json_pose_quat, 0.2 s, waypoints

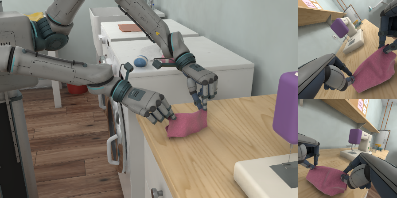R 594 350 868, 21 60 -77, 93 11 34, 0, tips 21 42 122, 22 56 121, 6 28 81, -8 26 73, -17 29 64. L 582 488 866, 27 4 -96, -95 -11 -28, 0, tips 21 -39 123, 21 -54 121, 5 -28 81, -8 -26 73, -17 -29 64. Camera 1257 -141 1269, -78 50 -38, 54 84 -1
{"right": {"position": [0.594, 0.350, 0.868], "rotation": [0.109, -0.584, -0.738, -0.320], "gripper": 0.000, "thumb": [0.021, 0.042, 0.122], "index": [0.022, 0.056, 0.121], "middle": [0.006, 0.028, 0.081], "ring": [-0.008, 0.026, 0.073], "little": [-0.017, 0.029, 0.064]}, "left": {"position": [0.582, 0.488, 0.866], "rotation": [0.108, -0.741, 0.657, -0.088], "gripper": 0.000, "thumb": [0.021, -0.039, 0.123], "index": [0.021, -0.054, 0.121], "middle": [0.005, -0.028, 0.081], "ring": [-0.008, -0.026, 0.073], "little": [-0.017, -0.029, 0.064]}}

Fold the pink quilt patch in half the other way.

{"right": {"position": [0.592, 0.350, 0.864], "thumb": [0.021, 0.044, 0.121], "index": [0.021, 0.053, 0.121], "middle": [0.005, 0.028, 0.081], "ring": [-0.009, 0.026, 0.072], "little": [-0.017, 0.030, 0.065]}, "left": {"position": [0.580, 0.487, 0.862], "rotation": [0.106, -0.741, 0.657, -0.085], "index": [0.021, -0.053, 0.121], "ring": [-0.009, -0.026, 0.072], "little": [-0.017, -0.029, 0.065]}}
